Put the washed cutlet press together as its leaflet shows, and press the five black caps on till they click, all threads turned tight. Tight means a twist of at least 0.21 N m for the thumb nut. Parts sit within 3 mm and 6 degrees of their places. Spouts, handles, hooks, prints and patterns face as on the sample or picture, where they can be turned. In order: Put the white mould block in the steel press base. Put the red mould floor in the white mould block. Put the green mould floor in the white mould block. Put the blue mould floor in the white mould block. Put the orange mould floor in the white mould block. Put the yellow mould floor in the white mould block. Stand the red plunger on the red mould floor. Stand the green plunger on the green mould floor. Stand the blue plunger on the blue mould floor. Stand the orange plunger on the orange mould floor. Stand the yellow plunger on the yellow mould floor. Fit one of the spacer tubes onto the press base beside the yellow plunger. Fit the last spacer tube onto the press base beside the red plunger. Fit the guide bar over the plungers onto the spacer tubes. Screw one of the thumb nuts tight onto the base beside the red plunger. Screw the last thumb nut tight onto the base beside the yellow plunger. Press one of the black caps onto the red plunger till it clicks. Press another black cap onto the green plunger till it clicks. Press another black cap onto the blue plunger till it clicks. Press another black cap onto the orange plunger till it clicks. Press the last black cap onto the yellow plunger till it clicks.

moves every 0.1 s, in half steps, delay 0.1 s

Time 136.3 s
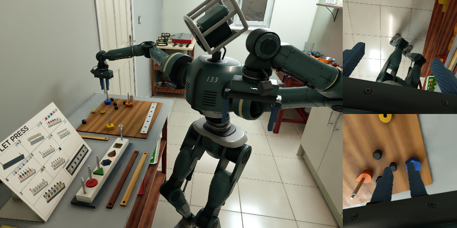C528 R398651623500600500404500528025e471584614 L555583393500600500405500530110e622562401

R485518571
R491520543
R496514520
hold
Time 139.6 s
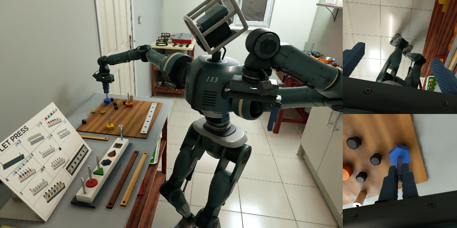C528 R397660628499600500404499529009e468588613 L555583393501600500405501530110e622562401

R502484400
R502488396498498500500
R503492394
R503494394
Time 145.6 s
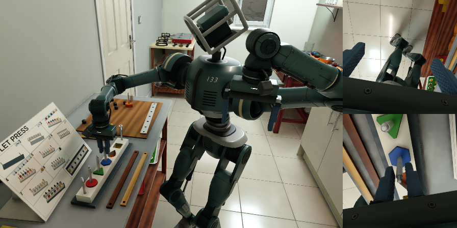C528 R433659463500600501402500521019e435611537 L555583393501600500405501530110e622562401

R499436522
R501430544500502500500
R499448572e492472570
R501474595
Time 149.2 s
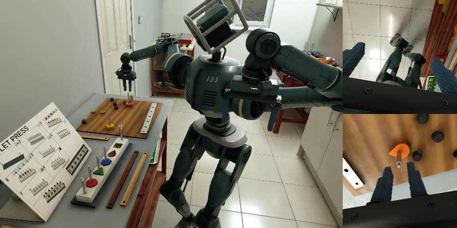C528 R434655624500600500404500528025e506580624 L555583393501600500405500530110e622562401

R502540498e500514502
R500542500e492520503
R500534500
R500524500
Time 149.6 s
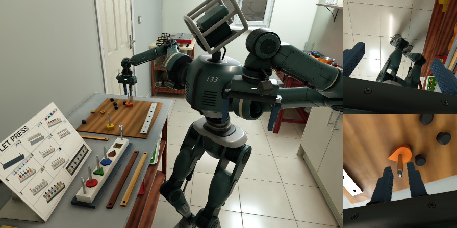C528 R435664624501600500404501529025e505583624 L555583393501600500405501530110e622562401

R500514500
R500504500
hold
R500498500500500500475
R500500500
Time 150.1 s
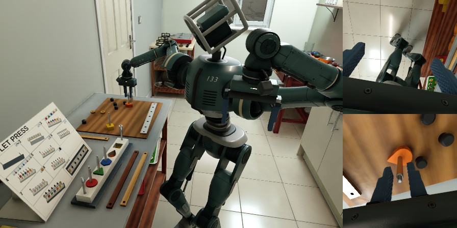C528 R435665624500600500404500529025e504583624 L555583393501600500405500530110e622562401

hold
hold
hold
hold
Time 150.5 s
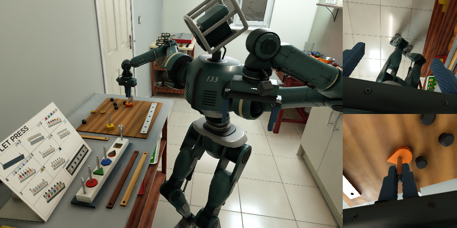C528 R435665624500600500404501529009e504583624 L555583393501600500405500530110e622562401

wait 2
R500482498500498500500
R499462490500494500500
R499450462500484500500
R498450433500476500500
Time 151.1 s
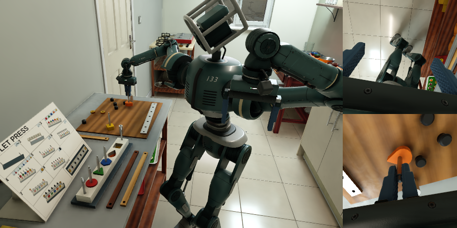C528 R435660622500600500403500525009e505581624 L555583393501600500405501530110e622562401

R496460413500472500500e494490497
R498472403500470500500e486498498
R498476397500468500500e476498497
R499478395498468500500e466500496
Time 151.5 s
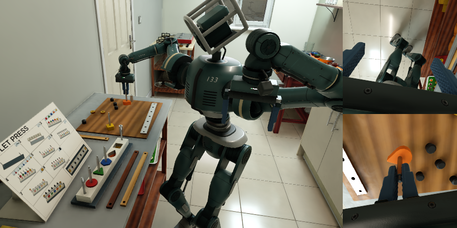C528 R434652603500600500400500504009e502579623 L555583393501600500405501530110e622562401

R502480398498470500500e462504495
R502480398498470500500e456508495
R502478398500470500500
R502478398500470500500
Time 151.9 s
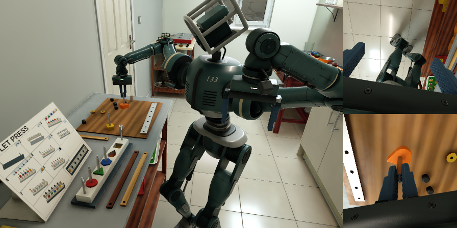C528 R434647580500600500402500480009e492580622 L555583393501600500405501530110e622562401

R502480398498470500500
R502480398498470500500
R504478398500470500500
R504478398500468500500
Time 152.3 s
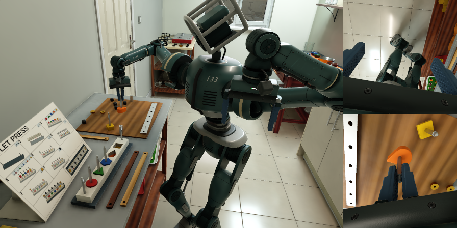C528 R434643558500600500409500459009e476584617 L555583393501600500405501530110e622562401

R504480398500468500500
R504480398498470500500
R502478398498470500500
R502478398500470500500
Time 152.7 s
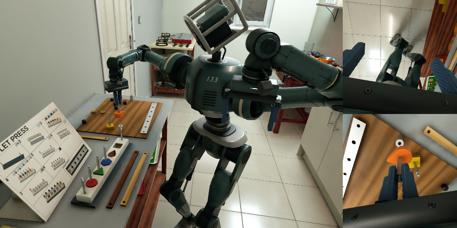C528 R435638535500600500421500438009e456592604 L555583393501600500405501530110e622562401

R502480398500470500500
R504480398500470500500e429528401
R504480398500470500500e440518398
R504482398498468500500
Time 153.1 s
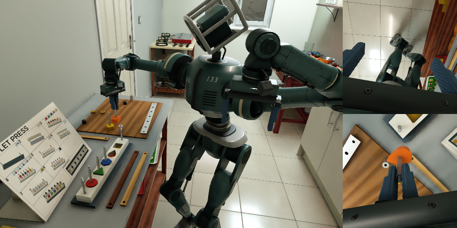C528 R435634513500600501437500422009e440598582 L555583393501600500405501530110e622562401

R504494396498468500500
R504508398500470502500e470500400
R503532406500470502500e480498413
R504552418498470500500
